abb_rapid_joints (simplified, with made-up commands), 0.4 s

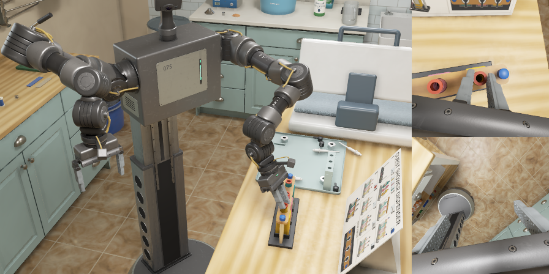R joints -19 132 17 113 -66 33 134, 418 -475 408, 0 0 -100, 0 -100 0, 110. L joints 89 3 -112 89 -74 -30 15, 598 77 148, 49 13 -86, 30 -95 3, 22. Torso joints 923. Base. Camera 1488 -884 1230, -69 50 -53, 60 80 -3
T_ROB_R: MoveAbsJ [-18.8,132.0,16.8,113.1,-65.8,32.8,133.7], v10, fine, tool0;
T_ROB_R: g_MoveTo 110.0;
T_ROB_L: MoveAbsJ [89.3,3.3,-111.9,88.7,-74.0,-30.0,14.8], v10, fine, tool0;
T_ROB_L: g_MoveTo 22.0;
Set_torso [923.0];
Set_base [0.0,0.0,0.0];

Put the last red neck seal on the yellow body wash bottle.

T_ROB_R: MoveAbsJ [-18.9,132.0,16.8,113.1,-65.7,32.8,133.7], v10, fine, tool0;
T_ROB_L: MoveAbsJ [89.2,3.3,-112.0,88.7,-73.9,-30.1,14.6], v10, fine, tool0;
T_ROB_L: g_MoveTo 37.4;
